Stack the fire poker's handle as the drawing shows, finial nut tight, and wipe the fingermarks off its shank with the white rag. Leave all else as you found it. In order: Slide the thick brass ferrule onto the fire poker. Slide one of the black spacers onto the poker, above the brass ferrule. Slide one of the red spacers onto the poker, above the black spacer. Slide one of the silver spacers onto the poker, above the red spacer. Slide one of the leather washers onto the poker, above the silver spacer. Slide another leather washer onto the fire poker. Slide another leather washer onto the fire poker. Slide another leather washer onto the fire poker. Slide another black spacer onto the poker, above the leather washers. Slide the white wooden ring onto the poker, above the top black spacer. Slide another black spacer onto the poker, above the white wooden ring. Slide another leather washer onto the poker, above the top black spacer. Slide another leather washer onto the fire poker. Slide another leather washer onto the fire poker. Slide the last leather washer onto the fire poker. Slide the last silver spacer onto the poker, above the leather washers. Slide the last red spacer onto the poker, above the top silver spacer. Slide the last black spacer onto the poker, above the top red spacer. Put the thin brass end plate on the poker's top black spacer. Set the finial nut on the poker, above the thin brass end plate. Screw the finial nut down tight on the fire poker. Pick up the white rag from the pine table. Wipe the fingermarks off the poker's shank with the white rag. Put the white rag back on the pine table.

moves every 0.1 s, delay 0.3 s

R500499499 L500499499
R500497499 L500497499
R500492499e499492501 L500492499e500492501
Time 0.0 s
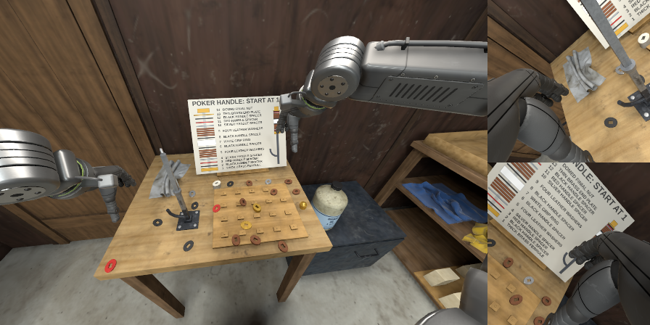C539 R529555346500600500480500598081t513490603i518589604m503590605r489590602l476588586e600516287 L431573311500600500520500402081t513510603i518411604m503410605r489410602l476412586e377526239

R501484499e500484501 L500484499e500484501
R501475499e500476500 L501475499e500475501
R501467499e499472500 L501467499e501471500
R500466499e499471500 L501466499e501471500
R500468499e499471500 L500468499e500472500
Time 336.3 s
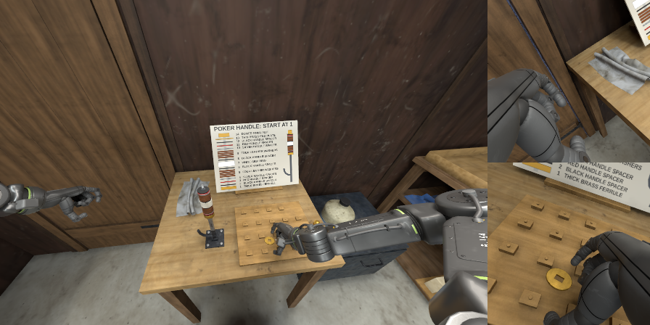C539 R526644320460591494503508600042t513502599i512577600m505537562r491534556l482533550e609566292 L385604326534594498494500400026t514487590i513434591m505463563r492466556l482467550e370556230

hold
hold
hold
hold
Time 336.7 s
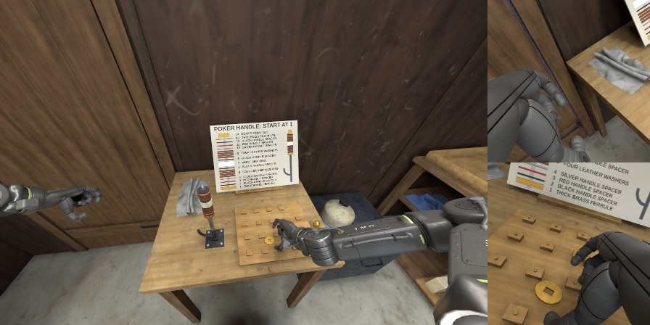C539 R528644324456590503503498600042t512502599i512577600m505537562r491534556l482533550e611568289 L385604326534594498494500400026t514487590i513434591m505463563r492466556l482467550e370556230

R499502500t500505494i500495494
R498504500t501510492i501489492
R497507501t500504499i500498500
R497508500t500504500i500497500m500500498r500500498l500500498
R497509500t500500498i500498497m500500501r500499500l501500500
R497508500500499500500t500501496i500499495m500500501r500500501l500500501
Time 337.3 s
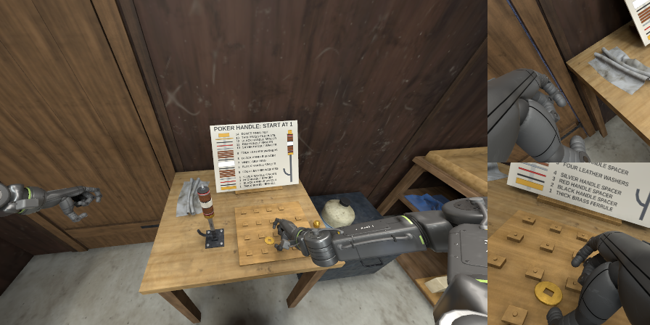C539 R528644324456590504503497600034t513507594i513570595m505537562r491534556l482533550e611568289 L385604326534594498494500400026t514487590i513434591m505463563r492466556l482467550e370556230

R496508500i500499497r500500501
R496507500t500502499i500500499
R496509500t500504499i500497499m500500499r500500499l500500499
R495510499t500500499i500498500m500499500l501500500
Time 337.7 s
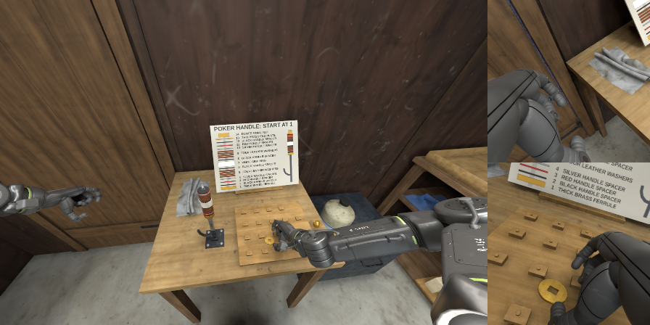C539 R526647324456590503502497600029t513510592i513567592m505537562r492533555l482533550e609570290 L385604326534594498494500400026t514487590i513434591m505463563r492466556l482467550e370556230

R495511499t500501500i500499500m500499500
R495510500e491506508
R497508500t500501500e494504506
R498505499m500501500e495502505
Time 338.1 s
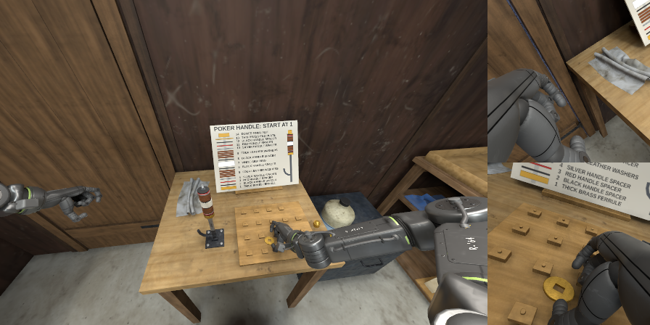C539 R525650325456590503502498600026t513513591i513566591m505537562r492534555l482533550e608572292 L385604326534594498494500400026t514487590i513434591m505463563r492466556l482467550e370556230

R499504499r500500501
hold
L500500500
hold
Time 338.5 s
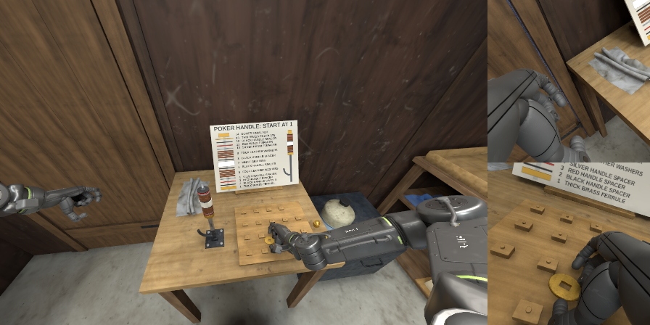C539 R524652325456590504502497600026t513513591i513566591m505536562r492534555l483533550e606573294 L385604326534594498494500400026t514487590i513434591m505463563r492466556l482467550e370556230

hold
R500501499r500501501
R501498499
R504492499
R507486499499500501500r500501500
R510481498
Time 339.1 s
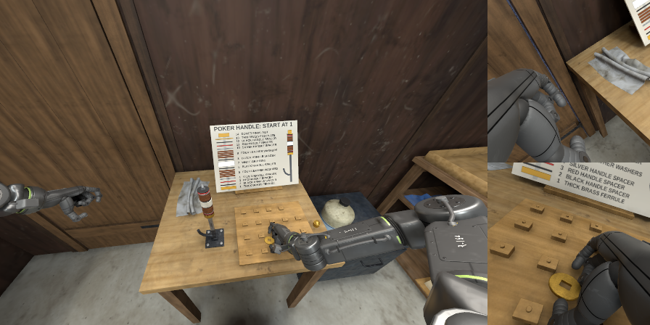C538 R524652325457590504502497600026t513513590i513566591m505537562r492533556l483533550e605573294 L385604326534594498494500400026t514487590i513434591m505463563r492466556l482467550e370556230

R511480498r500500499
R509483498
R507487499
hold
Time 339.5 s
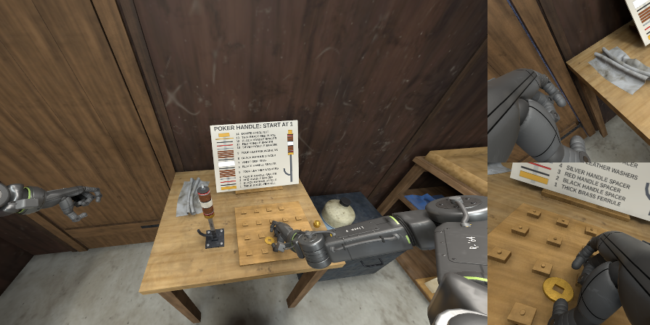C539 R526648325456590503502498600026t513513590i513566591m505537562r492534556l483533550e608571292 L385604326534594498494500400026t514487590i513434591m505463563r492466556l482467550e370556230

hold
hold
hold
R499501499
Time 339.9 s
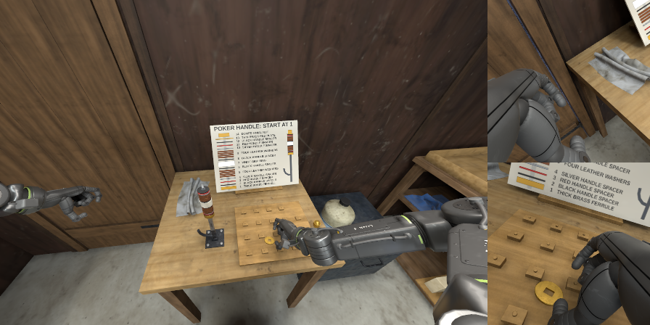C539 R528644324456590503502498600026t513513590i513566591m505537562r492534555l483533550e611568289 L385604326534594498494500400026t514487590i513434591m505463563r492466556l482467550e370556230

R498504499
R496509500
R494514500500499500500
R492517500
R491518499e487511512
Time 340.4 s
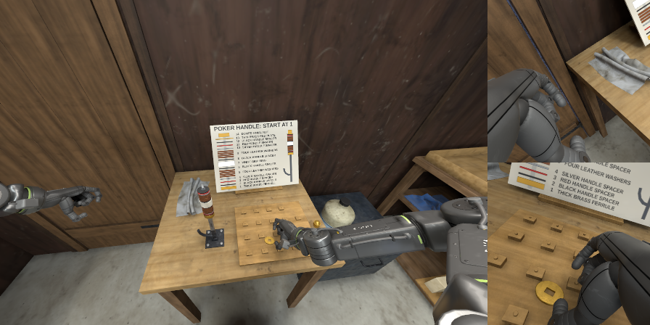C539 R527645324456590503502498600026t513513590i513566591m505537562r492534555l483533550e611568289 L385604326534594498494500400026t514487590i513434591m505463563r492466556l482467550e370556230

R493515500e487508512
R495512499e490506509
R497507499e493504506
R498504499e496504503
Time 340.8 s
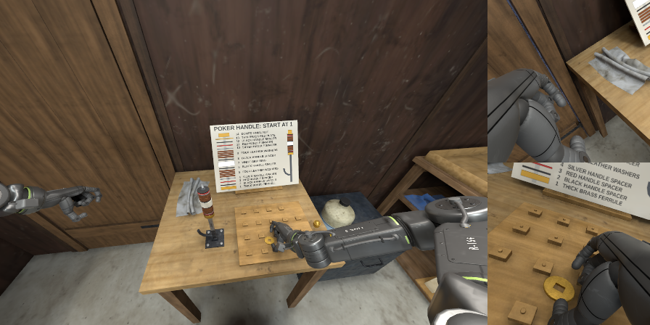C539 R525650325456590502501498600026t513513590i513566591m505537562r492534555l483533550e608571292 L385604326534594498494500400026t514487590i513434591m505463563r492466556l482467550e370556230

hold
hold
hold
R500501499
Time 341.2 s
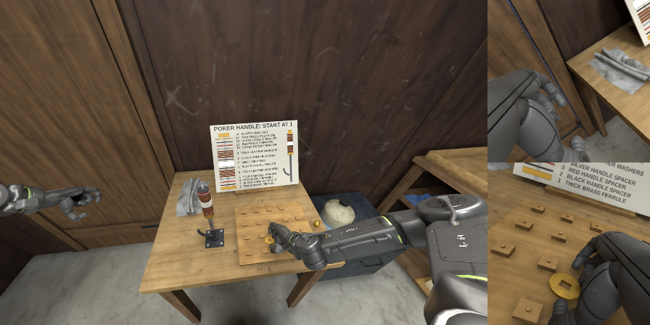C539 R524652325456590503501497600026t513513590i513566591m505537562r492534555l483533550e606573294 L385604326534594498494500400026t514487590i513434591m505463563r492466556l482467550e370556230

R501498499r500500501
R504492499
R507486499
R510481498
R510479498
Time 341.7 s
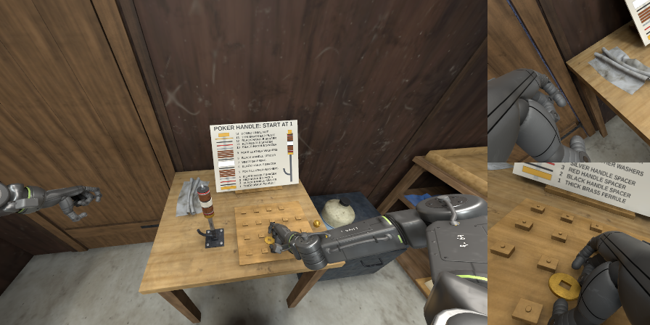C539 R524652325457590503501498600026t513513590i513566591m505537562r492534556l483533550e606573294 L385604326534594498494500400026t514487590i513434591m505463563r492466556l482467550e370556230

R509483498r500500499
R507487499
hold
hold
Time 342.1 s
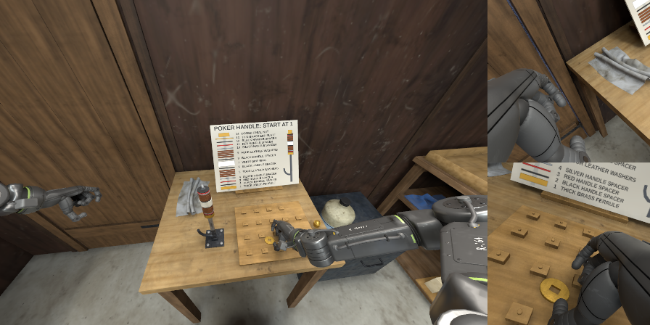C539 R527646325456590503501498600026t513513590i513566591m505537562r492534556l483533550e609570291 L385604326534594498494500400026t514487590i513434591m505463563r492466556l482467550e370556230

hold
hold
R504496503500499500500 L501494499
R508492507500498499500 L501486499
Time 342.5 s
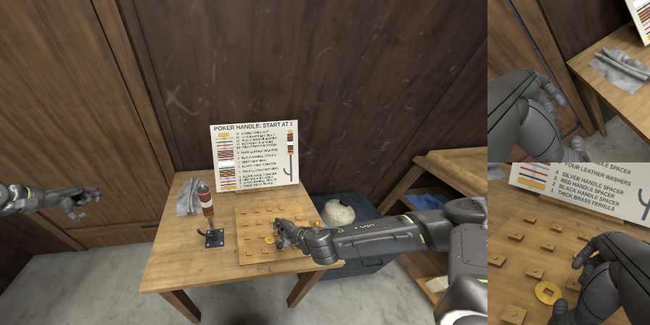C539 R528644324456590502501498600026t513513590i513566591m505537562r492534555l483533550e611568289 L385604326534594498494500400026t514487590i513434591m505463563r492466556l482467550e370556230

R515484515500495498500 L501472499
R523477522500492498500 L501459499
R531469530500489498500 L501446499500500501500
R536463535500488498500 L501437499
R538459538501487498500e515482474 L504434499e502482506
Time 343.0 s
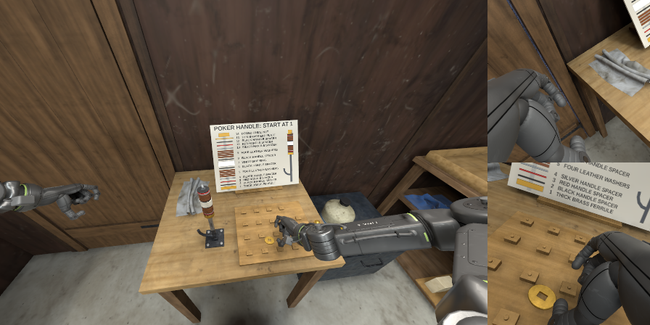C539 R530642326457590501499498600026t513513590i513566591m505537562r492534555l483533550e613566287 L385600326534594498494500400026t514487590i513434591m505463563r492466556l482467550e370556229

R539456539501486498500e513487478 L509437499500500501500
R539456540501486498500e508491485 L520447499
R539455540501485498500 L533460499
R539456540501485498500 L548475499500499501500
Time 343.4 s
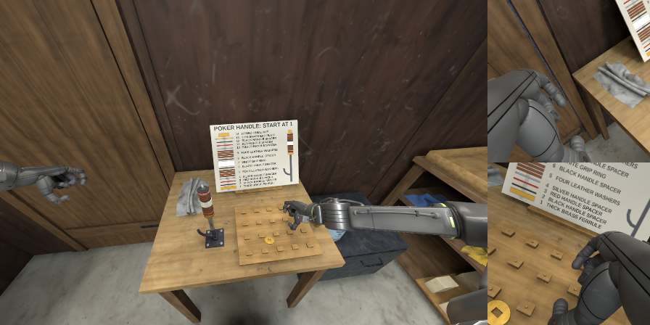C539 R540632337460592495487499599026t513513590i513566591m505537562r492534555l483533550e618558279 L386582326534594498494500400026t514487590i513434591m505463563r492466556l482467550e370552230

R538456539501485498500 L560487498
R535459536501486498500 L567494498
R531463531501487498500 L571498498501500500500
R524471523501490498500 L571500498e505491521
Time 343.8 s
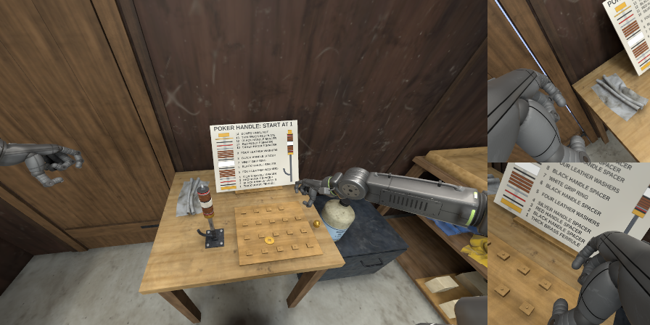C539 R554618350464593490472499596026t513513590i513566591m505537562r492534555l483533550e620555275 L394568326532595498495500400026t514487590i513434591m505463563r492466556l482467550e371548232

R516479516501493499500 L572500498501500500500e507488526
R509488508 L572500498e509485530
L572499498
L571499498500500500500
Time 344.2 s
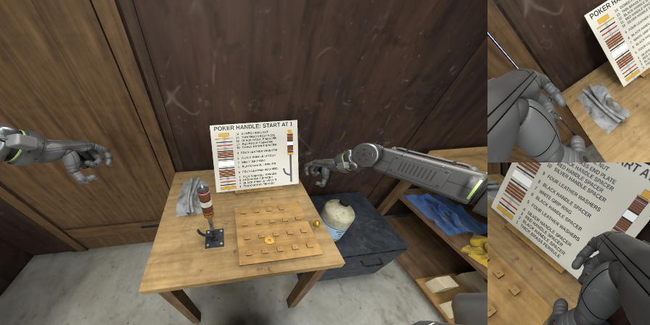C539 R564607360468594486458500591026t513513590i513566591m505537562r492534555l483533550e618553279 L416567326531595499496500400026t514487590i513434591m505463563r492466556l482467550e371546236

L571499498
L571499498500500500500
L572500498501500500500e529480548
L572500498e535477548
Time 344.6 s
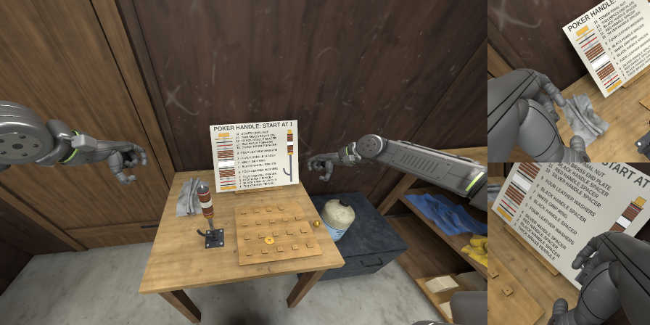C539 R566604363469594485455499590026t513513590i513566591m505537562r492534555l483533550e618553280 L439567326531595499496501400026t514487590i513434591m505463563r492466556l482467550e375541247

L571500498501500501500e540479549
L571499498e545480548
L571499498e550481546
L571499498
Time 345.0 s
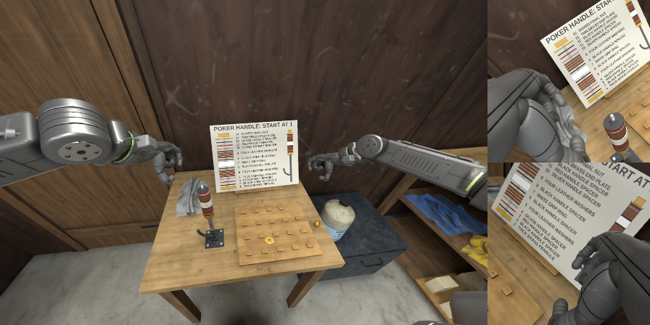C539 R566604363469594485456499590026t513513590i513566591m505537562r492534555l483533550e618553280 L462567325530595500496501400026t514487590i513434591m505463563r492466556l482467550e383535262

R499499499 L571500497501499500500
L571500497e562484535
L570500497e566476526
L566504498e564480521
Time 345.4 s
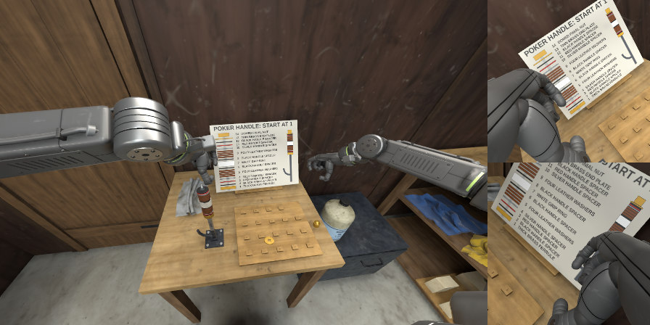C539 R566604362469594485456499590026t513513590i513566591m505537562r492534555l483533550e618553280 L484567325529596500496501400026t514487590i513434591m505463563r492466556l482467550e399528277

L559510498501500500500e559488518
L545524498e547502517
L532537499e536513516
L517551499501499500500e524521515
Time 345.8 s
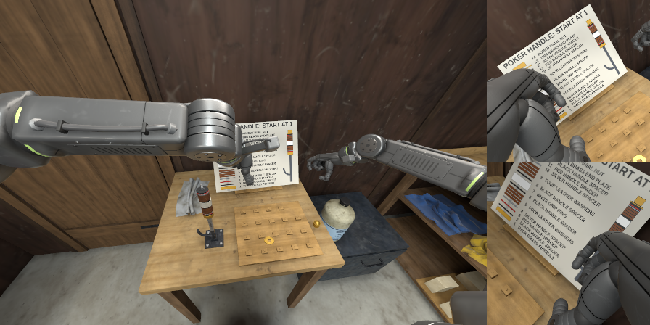C539 R566604362469594485456499590026t513513590i513566591m505537562r492534555l483533550e617553280 L507567325528596500497501400026t514487590i513434591m505463563r492466556l482467550e419521286

L507562499e516532516
L502567499e510541517
L500570498500500501500
L499571498
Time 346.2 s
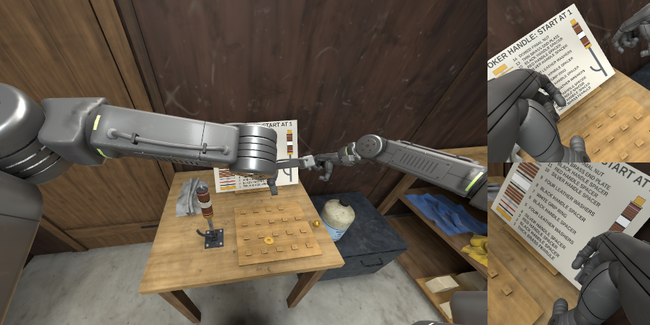C539 R566604363469594485456499590026t513513590i513566591m505537562r492534555l483533550e617553280 L520578325528596501498501400026t514487590i513434591m505463563r492466556l482467550e432524291

L499571498
L499571498501500501500e511544509
L499570498e514545507
Re498496502 L499569498e511550504
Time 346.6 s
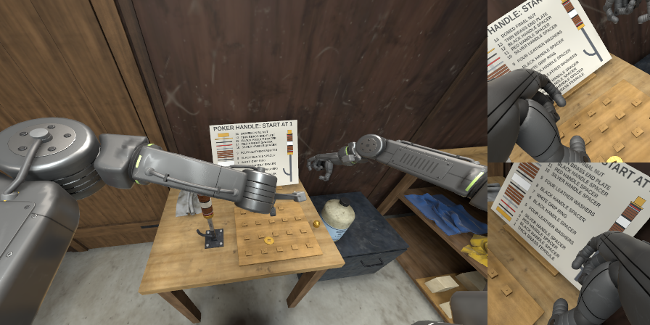C539 R566604362469594485456499590026t513513590i513566591m505537562r492534555l483533550e617553280 L521600325527596501498501400026t514487590i513434591m505463563r492466556l482467550e435537296

L500566498e507558501
L500559498e502560497
L500549499501499500500
L500536499
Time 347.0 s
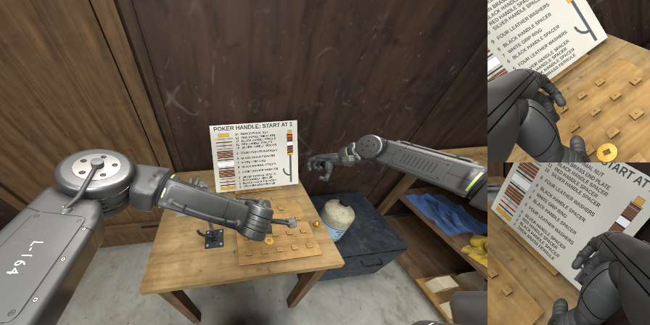C539 R566604362469594485456499590026t513513590i513566591m505537562r492534555l483533550e617552280 L520623325526597501498502400026t514487590i513434591m505463563r492466556l482467550e438552299

L500524498e501528495
L500513498500500500500
hold
hold
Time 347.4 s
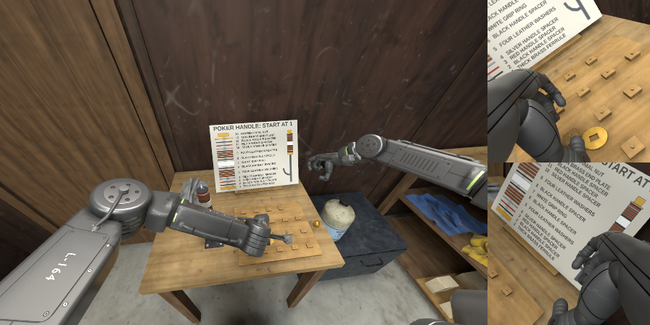C539 R566604362469594485456499590026t513513590i513566591m505537562r492534555l483533550e617552280 L521640325526597502498502400026t514487590i513434591m505463563r492466556l482467550e439568298

hold
hold
hold
hold
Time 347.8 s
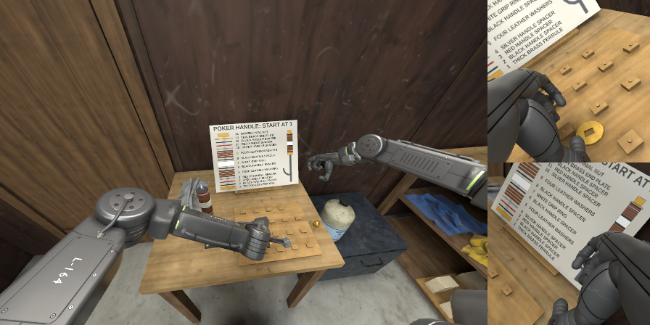C539 R566604362469594485456499590026t513513590i513566591m505537562r492534555l483533550e617552280 L521643325526597502498502400026t514487590i513434591m505463563r492466556l482467550e439572297

hold
R498498498 L498500499
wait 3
L499499499
hold
hold
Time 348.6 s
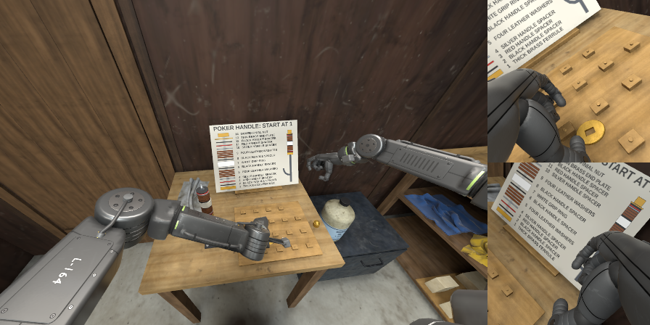C539 R566604362469594485456499590026t513513590i513566591m505537562r492534555l483533550e617552280 L521643325526597502498502400026t514487590i513434591m505463563r492466556l482467550e439572297

L500501498
L501504498
L502509497e503514497
L504514498e503522494
L504518498501499500500e504525493
L505519498e505526492
L504517498e504524492
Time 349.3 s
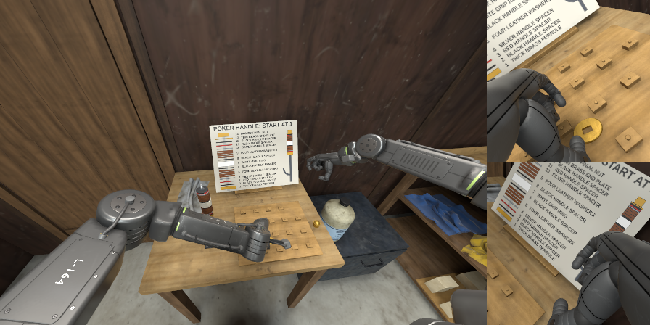C539 R566604362469594485456499590026t513513590i513566591m505537562r492534555l483533550e617552280 L521645324526597501498502400026t514487590i513434591m505463563r492466556l482467550e439573297

L503513499e502521492
L502509499
hold
L500502499
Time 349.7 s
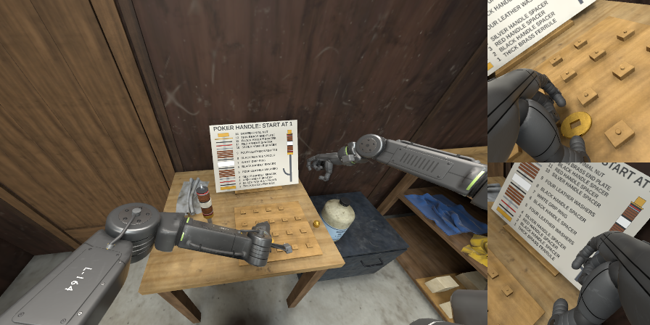C539 R566604362469594485456499590026t513513590i513566591m505537562r492534555l483533550e617552280 L523651324526597502499502400026t514487590i513434591m505463563r492466556l482467550e440581295

Lt499500500
hold
hold
L499501499500500500500t500496500i500505500
hold
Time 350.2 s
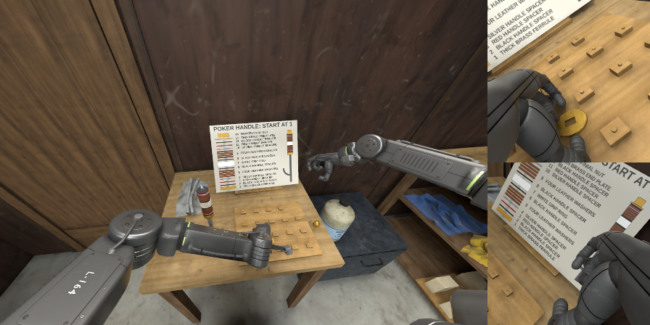C539 R566604362469594485456499590026t513513590i513566591m505537562r492534555l483533550e617552280 L523652324526597502499502400026t514487590i513434591m505463563r492466556l482467550e440585293

Li500505500
Li501505500
Li501505500
Lt500497500i501505500
Lt500496500i501505500
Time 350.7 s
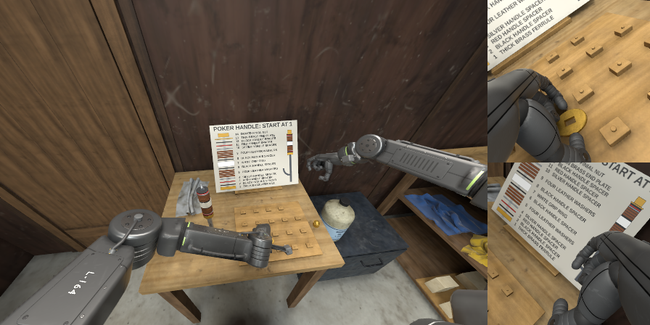C539 R566604362469594485456499590026t513513590i513566591m505537562r492534555l483533550e617552280 L523653324526597502499502400020t514484590i514440591m505463563r492466556l482467550e440585293

Lt500495500i500505500
Lt499499500i500501499
Lt499497499i500504498m500500497r500500498l500500498
L499499500
L499496500r500500497
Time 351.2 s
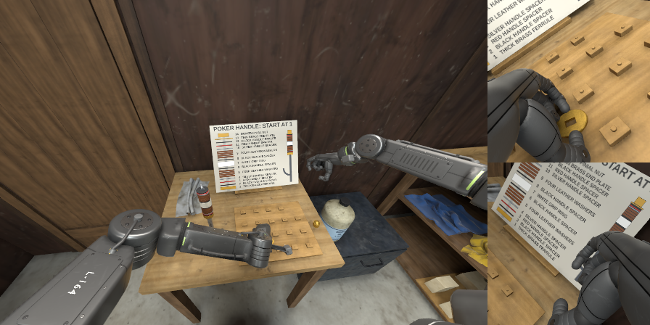C539 R566604362469594485456499590026t513513590i513566591m505537562r492534555l483533550e617552280 L523653324526597502499502400015t515482590i515445592m505463563r492466556l482467550e440585293

L498493500m500500497l501500498
L496489500t499499500i500503499r500500498
L490487502m500500497r500500498l500499498
L481487506m500500499r500499498
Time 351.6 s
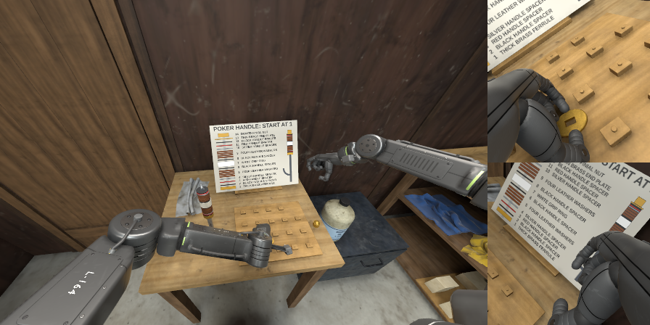C539 R566604362469594485456499590026t513513590i513566591m505537562r492534555l483533550e617552280 L523652324526597502499502400015t514481591i514444592m505463560r492466553l482467548e440585293

L473490509t500497499i501504499
L470493511
L472496510i500502499e477490499
L479498507500501500500t501496500i500503501m500500506r500501505l500501504
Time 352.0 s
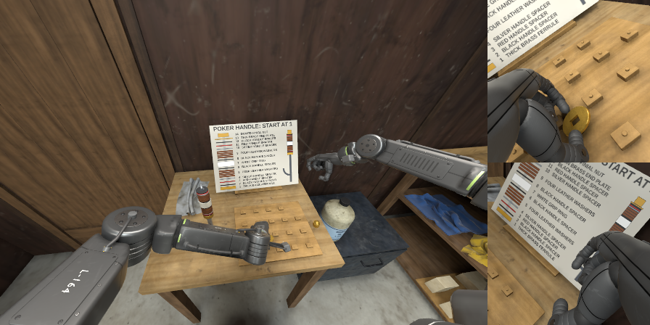C539 R566604362469594485456499590026t513513590i513566591m505537562r492534555l483533550e617552280 L521649325526597502499503400014t514481591i515446591m506463557r492466551l482467546e437583294

L487500504t500496500i500504501
Lt500496500
L497500500t500496500i500505500
Lt500496500i500505500
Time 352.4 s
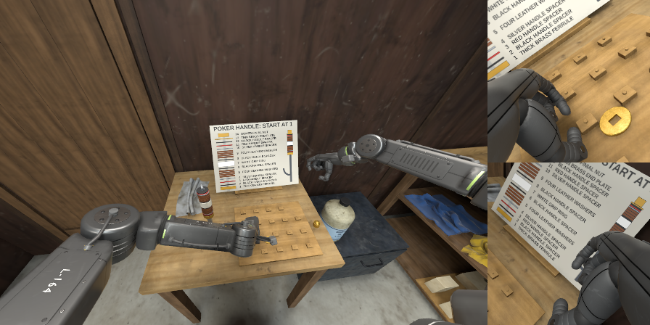C539 R566604362469594485456499590026t513513590i513566591m505537562r492534555l483533550e617552280 L512647329526597502499502400009t514477590i515449591m506463558r492466552l482467547e430580293

Li500505500
Lt500496500i500504499
Lt500498500i500500499
L501499498500499499500t500504500i499489500
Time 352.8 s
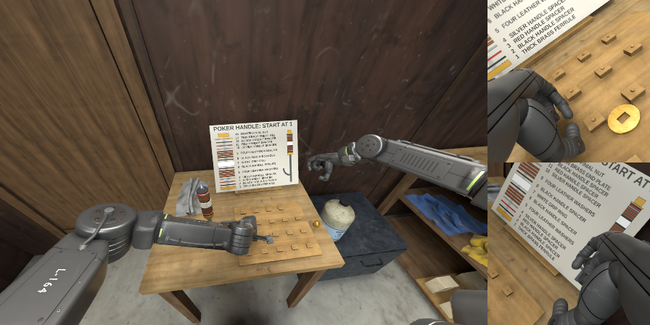C539 R566604362469594485456499590026t513513590i513566591m505537562r492534555l483533550e617552280 L511648329526597502498502400001t514472590i516454592m506463563r492466555l482467550e428579293

L503498497501498497500t500511501i498484500
L507495494501496493500t499515500i498482500
L511493491502494489500t499513500i498487500
L514492488503491486500i499492500
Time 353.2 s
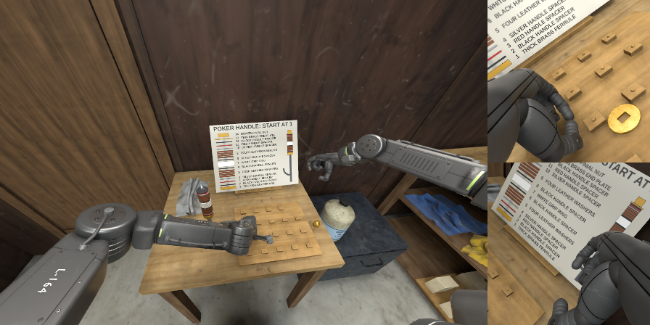C539 R566604362469594485456499590026t513513590i513566591m505537562r492534555l483533550e617552280 L511648329526597502499502400000t514470590i516454591m506463563r492466555l482467550e429579293

L516492487503490485500
L514492488503491486500
L511494490503493489500
L507496493502495492500
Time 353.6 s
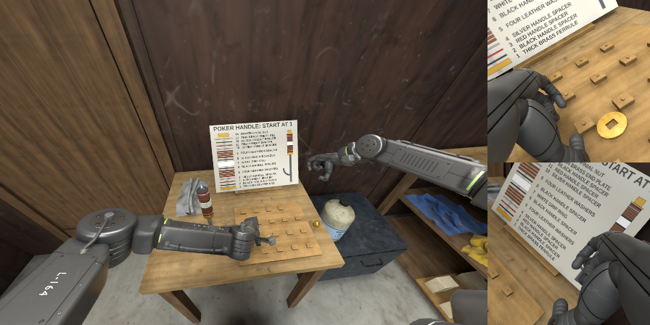C539 R566604362469594485456499590026t513513590i513566591m505537562r492534555l483533550e617552280 L514646327535594505505504400024t513486591i513436592m506463563r492466555l482467550e428583292

Le502503499
hold
hold
hold
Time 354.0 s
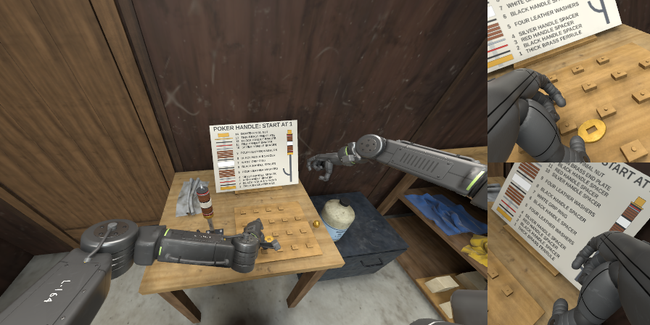C539 R566604362469594485456499590026t513513590i513566591m505537562r492534555l483533550e617552280 L519644324546588511514505401026t513487591i513434591m506463563r492466555l482467550e428589289

hold
L500501500499501501500
L502504501499502502500
L505509502498503504500
L507513502497504504500
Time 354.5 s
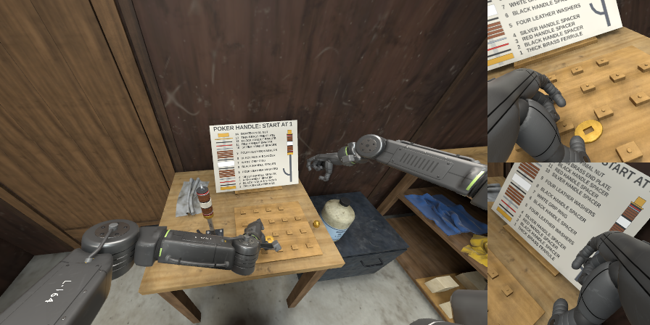C539 R566604362469594485456499590026t513513590i513566591m505537562r492534555l483533550e617552280 L519644324548587512515505401026t513487591i513434591m506463563r492466555l482467550e429589290

L509516502
L508518501498502502500
L507516500
L505512500500501501500
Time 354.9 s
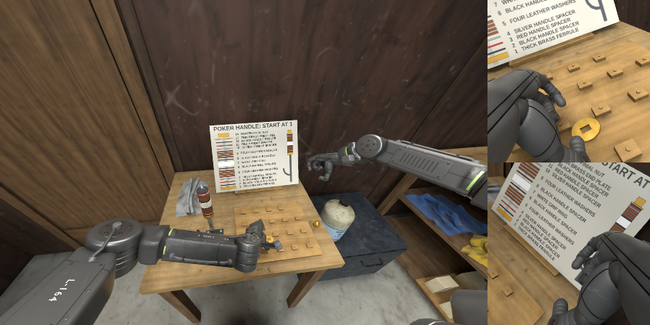C539 R566604362469594485456499590026t513513590i513566591m505537562r492534555l483533550e617552280 L521646325545589509512504401026t513487591i513434591m506463563r492466555l482467550e431589290

L503508500
hold
L501503499
Lr499500500
